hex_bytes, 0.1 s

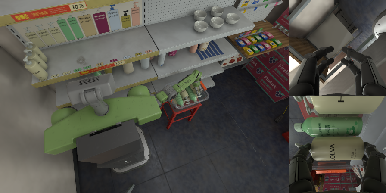R 510 1170 741, 30 94 14, -36 -3 93, 126, tips 18 -74 146, 18 73 146, -18 73 146, -18 -75 146. L -391 1410 74, 20 19 -96, 65 71 27, 20, tips 18 18 146, 18 -18 147, -18 -18 147, -18 18 147. Base. Camera 1863, 0 88 47, 100 0 0

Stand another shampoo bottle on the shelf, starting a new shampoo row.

89A7F47AD8138CC81B139800800800800800800800800800800800800800800800800800800D8E800800800800800800800800800800800800800800800
